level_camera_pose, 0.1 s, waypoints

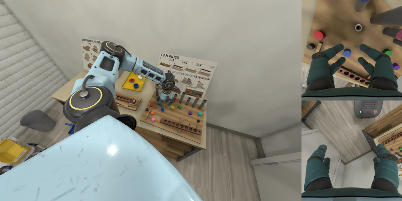R 408 256 -91, 0 100 0, -61 0 79, 112, tips 19 -66 131, 19 66 131, -19 66 131, -19 -66 131. L 99 598 428, 0 100 1, 98 -1 18, 36, tips 19 26 131, 19 -26 131, -19 -24 131, -19 24 131. Base. Head 52 53. Camera 662, 0 80 61, 100 0 0
R602564227500600500439500579112t500500500i500500500m500500500r500500500 L525650357500600501598499518036t500500500i500500500m500500500r500500500 B500500500 E500500

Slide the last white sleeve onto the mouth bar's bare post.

L525651367501599512600500493035m500499500r500501500 B500500499 E499500
